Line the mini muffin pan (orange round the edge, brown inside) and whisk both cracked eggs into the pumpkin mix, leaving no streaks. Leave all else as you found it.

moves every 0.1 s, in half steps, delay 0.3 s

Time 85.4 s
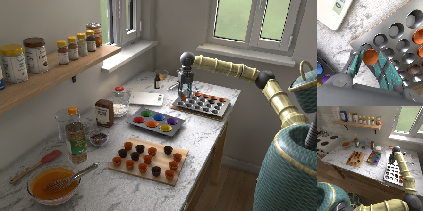C529 R555709660500600499597500526038e672676648

R534510588
R521520559
R507520527
R501512506
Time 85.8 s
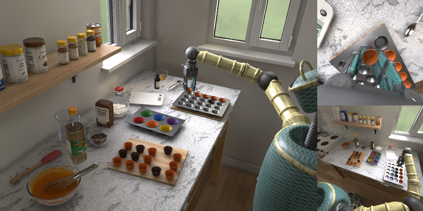C529 R565709686500600499597500525038e677678648

R499504498
hold
R499500498
hold
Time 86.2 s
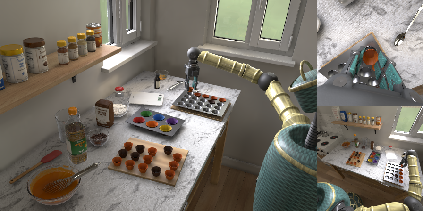C529 R568713694500600499597500526038e677679649

hold
hold
hold
hold
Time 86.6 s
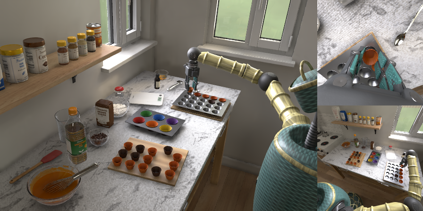C529 R568713694500600500597500525038e677679649

R498498496
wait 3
R499514498
R497528497
R497526499
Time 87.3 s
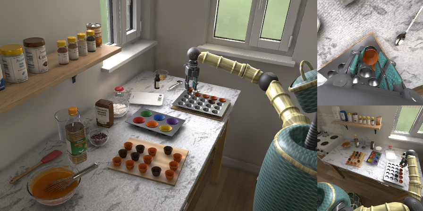C529 R568713694500600500597500525038e677679649

R499512498500500500514
hold
hold
R499500498
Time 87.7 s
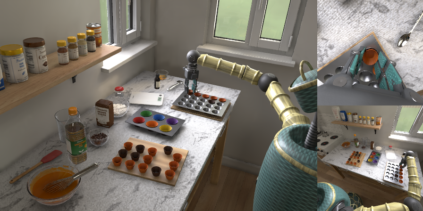C529 R568718694500600500597500525038e678681649

R498496496
R494476487
R486460473
R465466439
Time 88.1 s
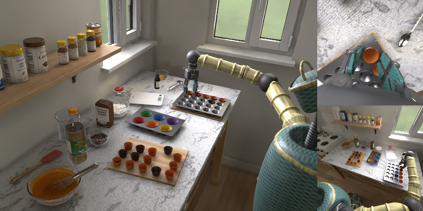C529 R568718694500600500597500525052e678681649

R446486406e477496497
R435498389e466500497
R436500386e459496496
R435498384e454492494
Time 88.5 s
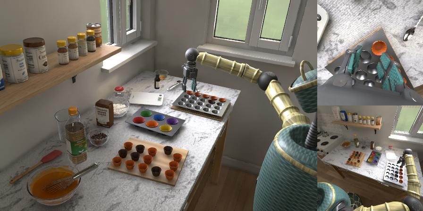C529 R563712684500600500597500525052e676678648

R435498384
R435500384
R436500386
R436500386e435496487
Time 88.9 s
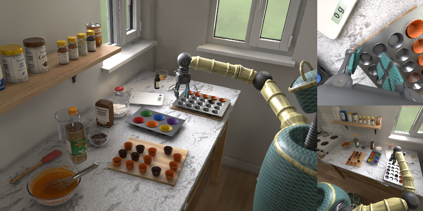C529 R549712659500600501597500525052e668677647

R433498385
R433500385
R436498386
R438500387
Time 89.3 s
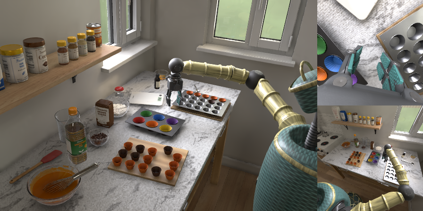C529 R535712634500600501597500525052e655675645

R436500388e423490468
R436500386e420496465
R436500386
R436498386
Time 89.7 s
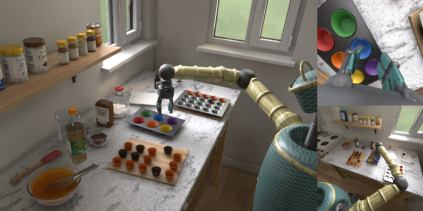C529 R523712613500600501597499525052e639671639

R436498386
R436500386
R436500386e417498440
R436500388
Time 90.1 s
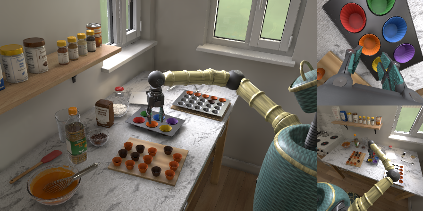C529 R507712585501600500597499525052e620669629

R436500388
R436498386
R436498386
R436500388
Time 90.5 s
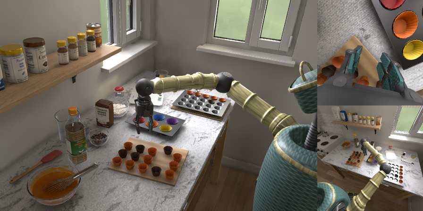C529 R493712560501600500597499525052e602668616

R436500388
R436500388
R439502394
R450512415
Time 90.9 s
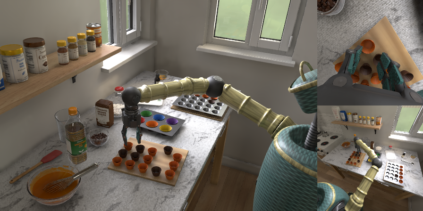C529 R479712535501600500597499525052e585666597

R467520443
R484518474
R495512493
hold
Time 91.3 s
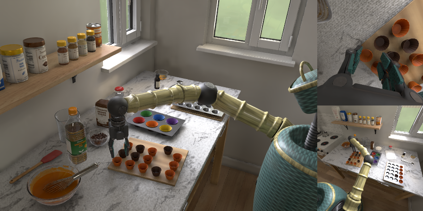C529 R468714514501600500597499525052e572666576

R501502502
Re501510506
hold
hold
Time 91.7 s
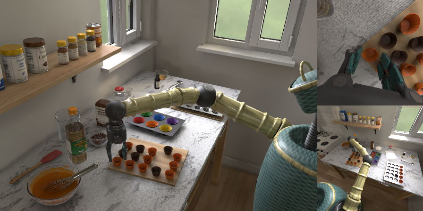C529 R466716512500600500597500525052e570668572

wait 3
R500502500
R501502502
hold
hold
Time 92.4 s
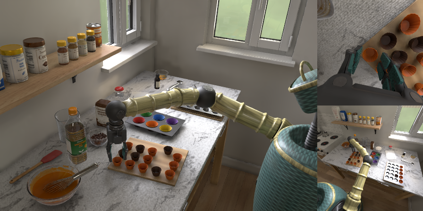C529 R466716512500600500597500525052e570669573

hold
R500500500500490500500
R500500500500482500500
R500500500500474500500
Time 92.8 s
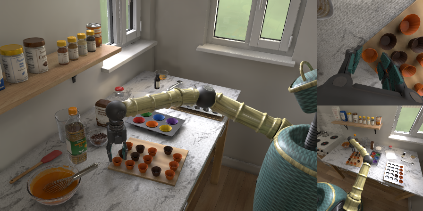C529 R466716512500600500597500525052e570669573

R502500499500468500500
R502500499500464500500
R500498500500462500500
R499498498500462500500
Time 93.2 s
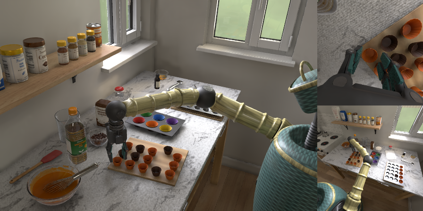C529 R466717512500600500593500537052e570670573

R499500498500464500500
R500500500500464500500
R500498500500464500500
R502498499500464500500
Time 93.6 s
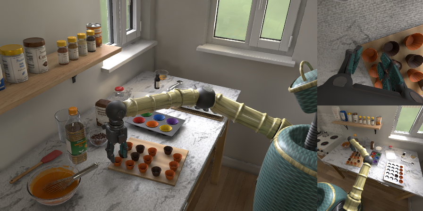C529 R467716512500600500581500559052e569671574

R501500497500464500500
R500500500500464500500
R500500500500466500500
R500500500500474500500
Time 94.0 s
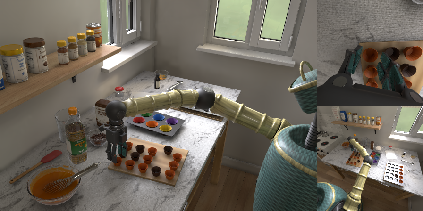C529 R467716512500600500559500581052e569672574

R499500498500482500500
hold
hold
hold
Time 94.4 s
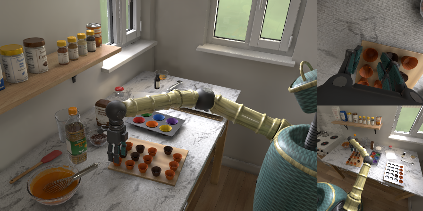C529 R467716512500600500538500593052e569672574

R500510500
R500518500
R500518500
R500514500
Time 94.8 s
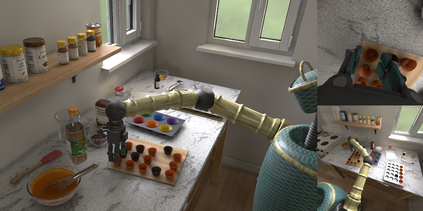C529 R466716512500600500534500594052e569673574

R500512500
R500510500503500501485
hold
R502500499500500500500
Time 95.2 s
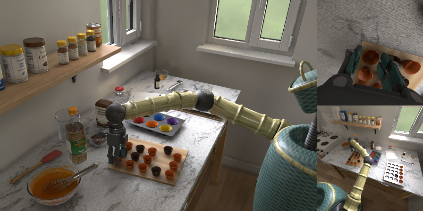C529 R466720512500600500534500594052e569674574

hold
R500496500500500500497
R500474500
R506450504
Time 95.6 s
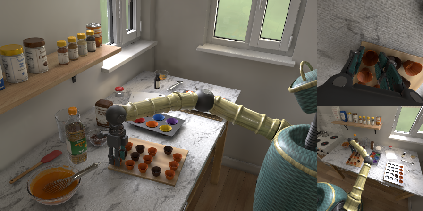C529 R466721512500600501534500594039e569675574

R529440527500502500500
R556448554500504500500
R580468579498504501500
R591490589499506498500
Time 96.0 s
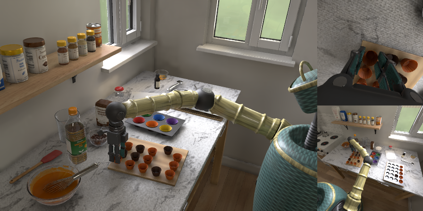C529 R467716512500600500534500594037e569672574

R595500594499506498500
R597502593499504498500
R600500594499504498500e588510599
R598500595501506497500e592512591
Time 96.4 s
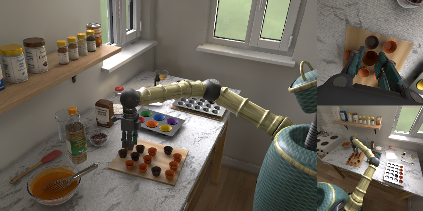C529 R482709527499600500538500593037e582667593

R596502596501506497500
R597500593499506498500
R597500593499506498500
R598500595e607514567
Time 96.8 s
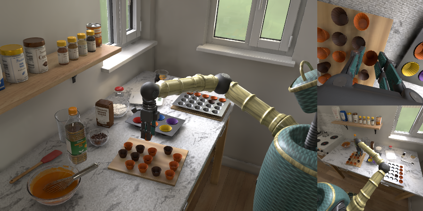C529 R503709548499600500541500591037e601669616

R597502593501504497500e609518562
R597502593499506498500e613516554
R597500593499506498500e616516548
R598500595501506497500e616518541
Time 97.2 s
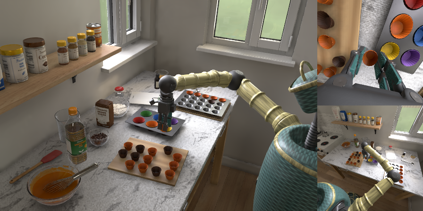C529 R524709569499600500544500590037e625671632

R597500593501506497500
R597502593499506498500
R597500593499504498500
R597500593501504497500e616522515
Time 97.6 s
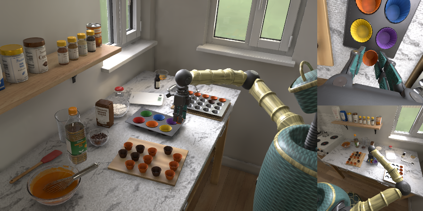C529 R542709587499600500548500588037e650674643

R597500593501506497500e613526510
R595500594500506500500e613526504
R595498594500506500500e612520497
R596500591501506497500e606524493
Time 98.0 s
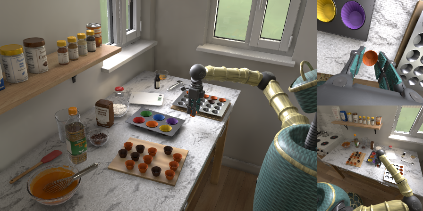C529 R565709610499600500551500586037e676678648

R596500591501506497500
R594500592
R594498592502504499500
R590500587502506499500
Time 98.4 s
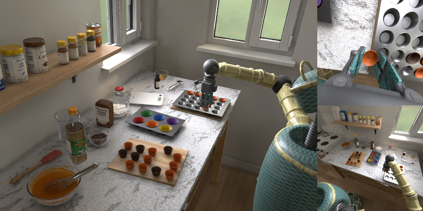C529 R586709631499600500555501583037e701684649

R571510569
R549520548502504499500
R523520523
R507512506
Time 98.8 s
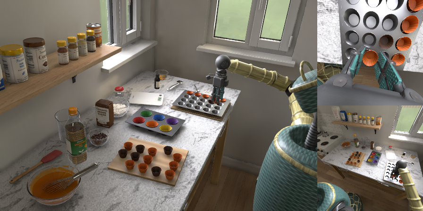C529 R606709651499600500558501581037e721688645

R497504499
hold
R499500498
hold
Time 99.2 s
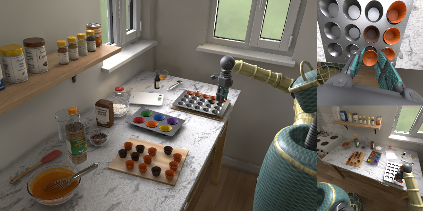C529 R613713658499600500560500580037e728690643

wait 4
R498498496
hold
hold
R499498498
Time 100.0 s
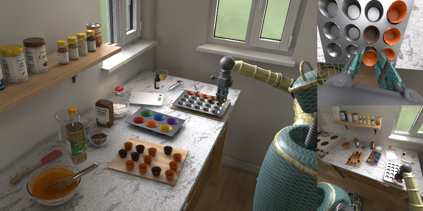C529 R613713658500600500560500580037e728690643

hold
R499500498
R499514498
R499528498
R498524501
R498514501500500500515
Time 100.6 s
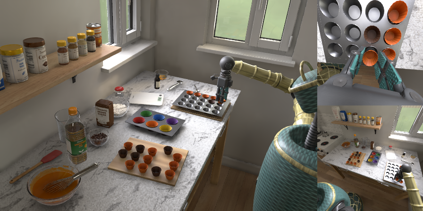C529 R613713657500600500560500580037e727690643

hold
R501500497
hold
R498496496
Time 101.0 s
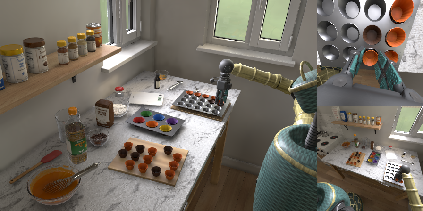C529 R613718657500600500560500580045e728691643

R492474492
R483452481500502500500e475494508
R453456453500504500500
R426476425499506498500
